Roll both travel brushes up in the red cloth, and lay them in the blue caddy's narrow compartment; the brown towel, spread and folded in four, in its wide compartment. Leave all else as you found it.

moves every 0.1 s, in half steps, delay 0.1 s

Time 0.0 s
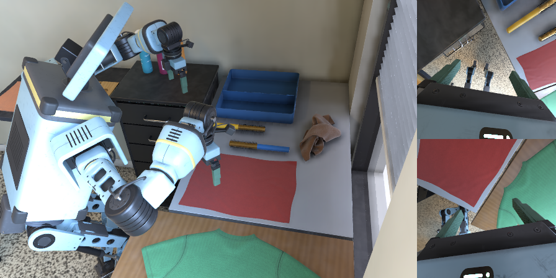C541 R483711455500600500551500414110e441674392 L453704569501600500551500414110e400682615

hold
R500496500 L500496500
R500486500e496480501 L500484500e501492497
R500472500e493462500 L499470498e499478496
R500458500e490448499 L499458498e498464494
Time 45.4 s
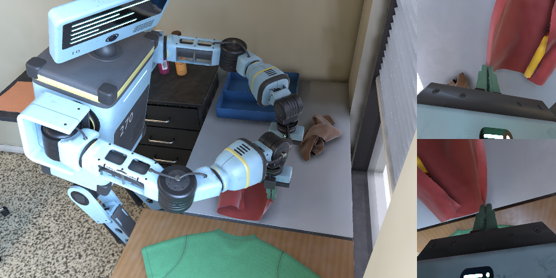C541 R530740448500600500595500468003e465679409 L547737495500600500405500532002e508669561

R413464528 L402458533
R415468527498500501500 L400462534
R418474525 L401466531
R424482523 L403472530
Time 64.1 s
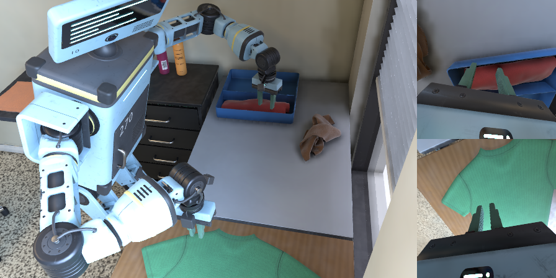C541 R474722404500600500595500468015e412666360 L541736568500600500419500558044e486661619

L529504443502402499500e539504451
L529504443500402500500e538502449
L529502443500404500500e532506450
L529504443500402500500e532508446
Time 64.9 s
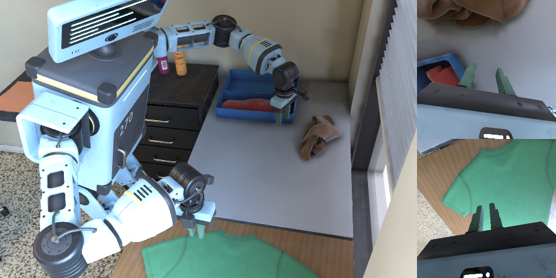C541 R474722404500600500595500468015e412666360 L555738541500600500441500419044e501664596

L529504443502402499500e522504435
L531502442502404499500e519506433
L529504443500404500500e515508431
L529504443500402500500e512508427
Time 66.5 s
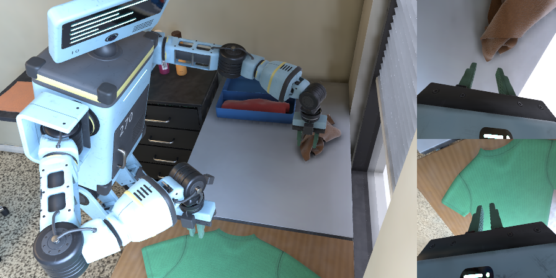C541 R474722404500600500595500468015e412666360 L571740509500600500595500470044e507671549

L500536500498500494500
L503548501496500491500
L503554501496500491500e498520511
L502552499496500491500e495518508
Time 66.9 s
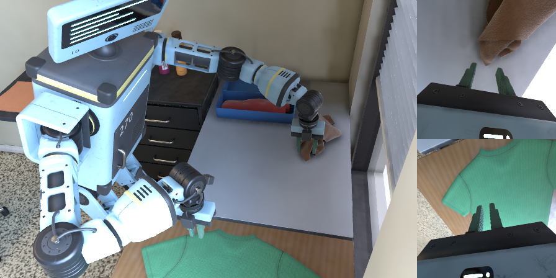C541 R474722404500600500595500468015e412666360 L572749509505600498595495470044e506674550

L502538499497500492500
L500524500
L500514500499500498500
hold
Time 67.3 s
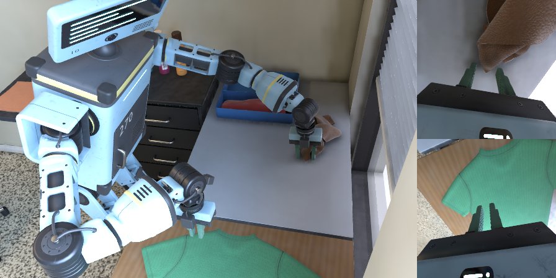C541 R474722404500600500595500468015e412666360 L572757509509600497595490470044e505678551

hold
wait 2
L500504500
L500506500
L500506500
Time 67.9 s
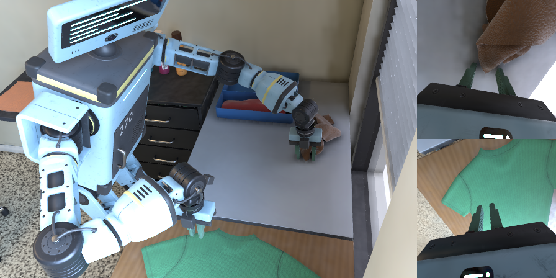C541 R474722404500600500595500468015e412666360 L572757509509599496595490470044e505678551

L502506499
hold
L500508500500500500460
L500506500499500498460
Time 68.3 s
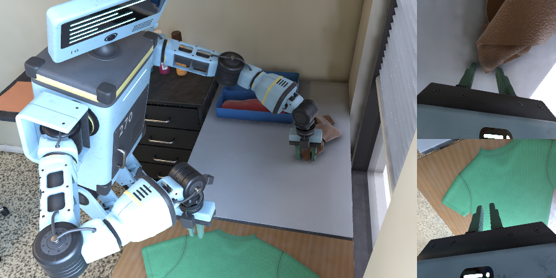C541 R474722404500600500595500468015e412666360 L572757509509600497595490470044e505679550

L502506499499500498460
L506504498499500498490
L504504499499500498494
L500506500500500500492
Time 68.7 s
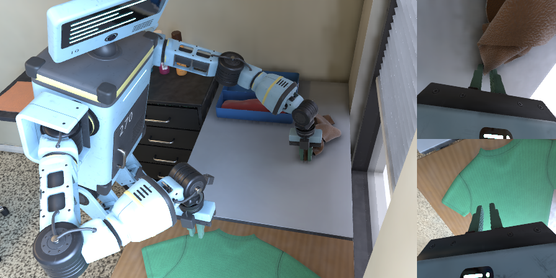C541 R474722404500600500595500468015e412666360 L572758509509600496595490470019e505679550

L500506500499500498491
hold
L502506499500500500500
hold
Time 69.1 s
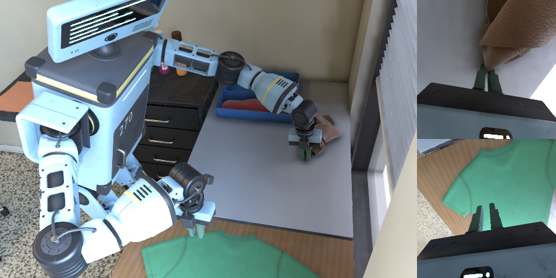C541 R474722404500600500595500468015e412666360 L572758509510599496595490470008e505679551

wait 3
L502504499
hold
hold
L502506499
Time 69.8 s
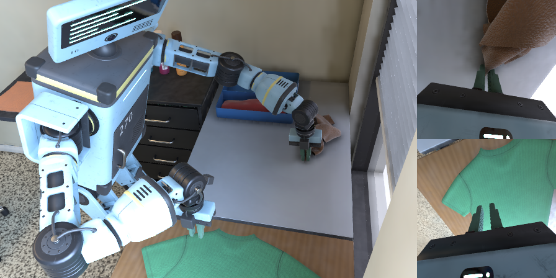C541 R474722404500600500595500468015e412666360 L572758509509600497595490470008e505679550

hold
hold
hold
hold
L502504499
hold
L502506499
hold
hold
hold
hold
hold
hold
L502504499
hold
L502506499
hold
hold
hold
hold
hold
hold
hold
hold
L502504499
hold
L502506499
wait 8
L496488501498500497500
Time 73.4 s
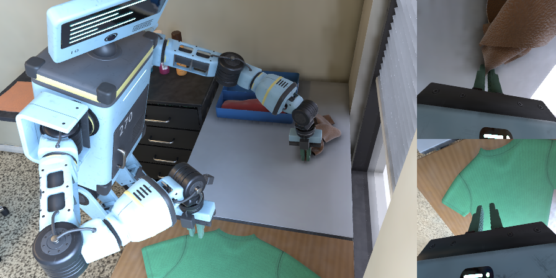C541 R474722404500600500595500468015e412666360 L572758509509600497595490470008e505679550

L489470502498500494500
L482444505497500492495
L472430504496498491500
L466418506497498488500
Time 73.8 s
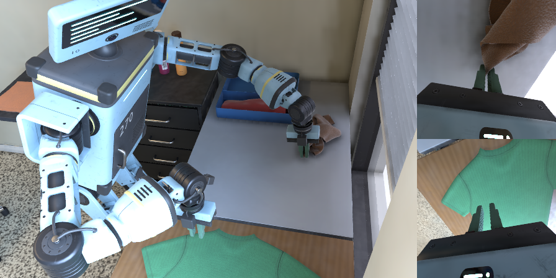C541 R475722404500600500595500468015e412666360 L571753509512599496595487470007e507674561

L461406506497498488500e501436575
R504500507502500499500 L458394506496498486500e496432572
R514500522508502497500 L458390506496498486500e492438565
R527502545516502495540 L457390507496498486500e488444555
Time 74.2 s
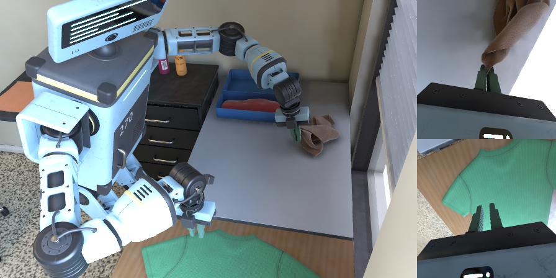C541 R475722404501600501595500468015e412666360 L562731510524597493593475472004e507661578

R543502570524502489540 L458388506496498486500e485446550
R556500590531504485540 L462386503495498484500e484446541
R563502600535506484535 L464388504496498486500e484450534
R565500603538506485500 L469384504496498486500e484450527
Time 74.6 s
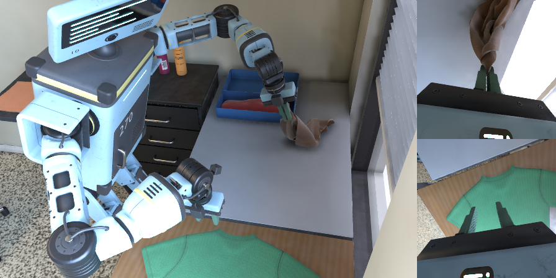C541 R484722418508598517594498466049e419669363 L552707512535593490590464475004e504649589

R566502605538504485500 L470386505496498486500e483454525
R568502604538504485500 L472386504495498484500e481450522
R566500605538506485500 L472384504495498484500
R566500605540506484500 L472388504496498486500
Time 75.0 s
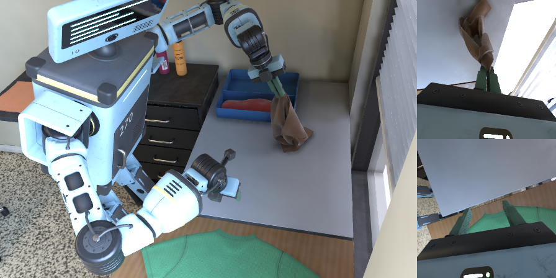C541 R498723441520588542592498461069e429677369 L545682513545588487585453478004e500639595

R565500603538504485500 L474392505496498486500
R560500592535504487500 L479400501495498489500e483456504
R548500574528504489500 L485410503497498492500e484456498
R532500549519502492500 L491422501
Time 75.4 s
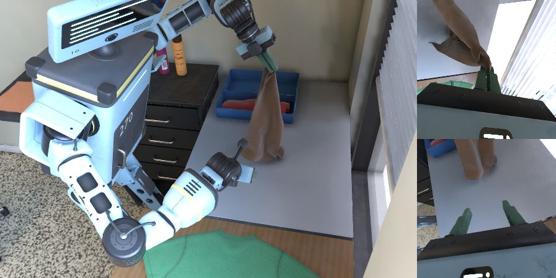C541 R511723460529573561591499458069e438687379 L540661513554583484581444480004e496629597

R516498525511500495500 L494432499
R507500510 L497446499
L497460499
L498476501
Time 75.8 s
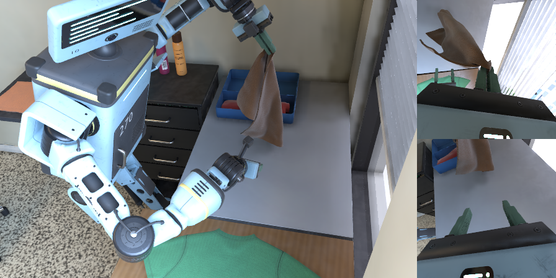C541 R517723469533564570590500457069e440691383 L538643514555582484580443481004e495623595

hold
hold
hold
hold
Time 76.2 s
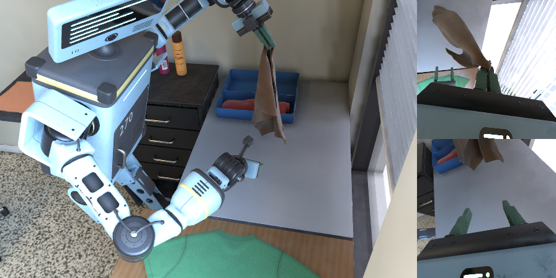C541 R517723469533564570590500457069e440691383 L538640514555582484580443481004e494622594

hold
hold
hold
hold
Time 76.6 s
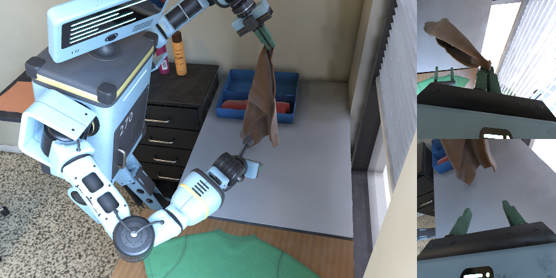C541 R517723469533564570590500457069e440691383 L538640514555582484580443481004e494622594

hold
hold
hold
hold
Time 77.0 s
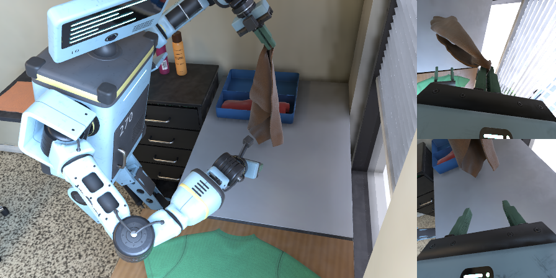C541 R517723469533564570590500457069e440691383 L538640514555582484580443481004e494622594

hold
hold
hold
hold
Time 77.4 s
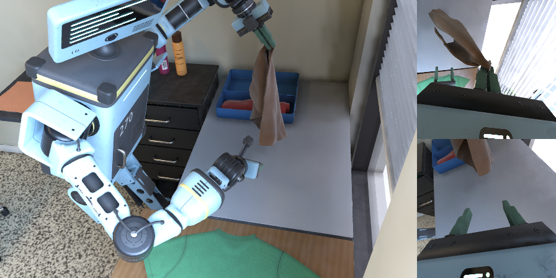C541 R517723469533564570590500457069e440691383 L538640514555582484580443481004e494622594

hold
hold
hold
hold
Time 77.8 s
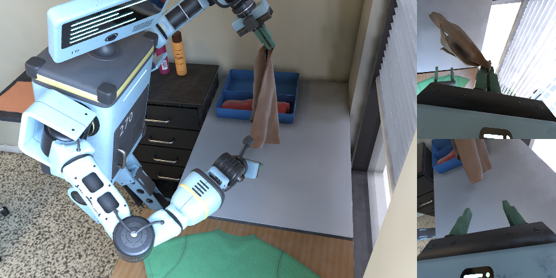C541 R517723469533564570590500457069e440691383 L538640514555582484580443481004e494622594

hold
hold
hold
hold
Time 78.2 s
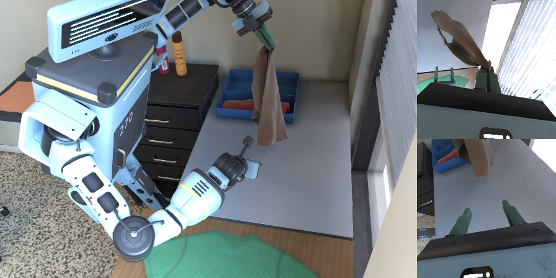C541 R517723469533564570590500457069e440691383 L538640514555582484580443481004e494622594

hold
hold
hold
hold
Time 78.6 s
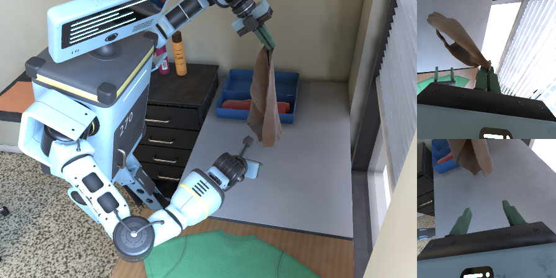C541 R517723469533564570590500457069e440691383 L538640514555582484580443481004e494622594

hold
hold
hold
hold
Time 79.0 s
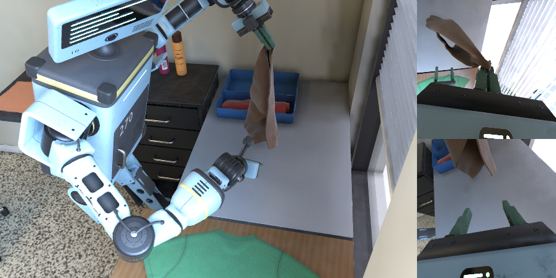C541 R517723469533564570590500457069e440691383 L538640514555582484580443481004e494622594

hold
hold
hold
hold
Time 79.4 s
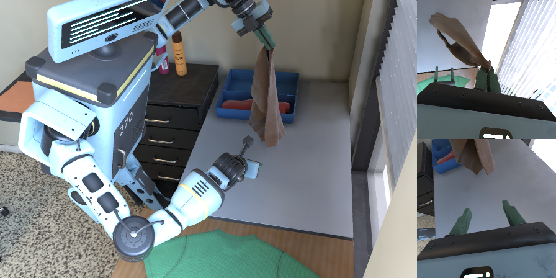C541 R517723469533564570590500457069e440691383 L538640514555582484580443481004e494622594

hold
hold
hold
hold
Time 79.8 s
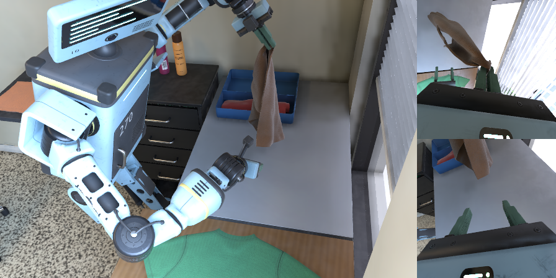C541 R517723469533564570590500457069e440691383 L538640514555582484580443481004e494622594

hold
hold
hold
hold
